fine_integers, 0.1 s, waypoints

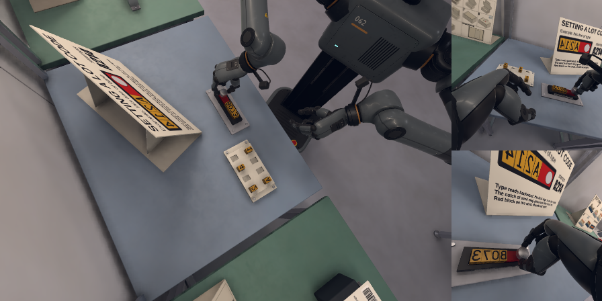R 508 -307 62, 1 -1 -100, 57 -82 1, 12, tips 15 25 123, 25 64 124, 6 44 72, -13 40 64. L 467 -44 122, -11 -72 -68, -99 1 14, 17, tips 16 -23 123, 26 -70 125, 6 -44 75, -13 -40 66. Base. Camera 879 -118 715, -29 -8 -95, -58 80 11
50837,-30741,6244,29866,9371,157,1186,1502,2541,12282,2504,6359,12375,560,4396,7218,-1316,4030,6425,46723,-4401,12161,17421,-16532,6019,1676,1629,-2340,12334,2559,-6975,12497,560,-4357,7451,-1310,-4010,6645,0,0,0

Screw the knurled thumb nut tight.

50846,-30489,6336,31272,-1648,151,0,1854,3944,12011,2429,5242,12047,560,4396,6918,-1316,4030,6125,46713,-4438,12145,17374,-16641,5955,1762,1636,-2331,12336,2549,-6971,12498,560,-4360,7325,-1318,-4022,6614,-42,2,5
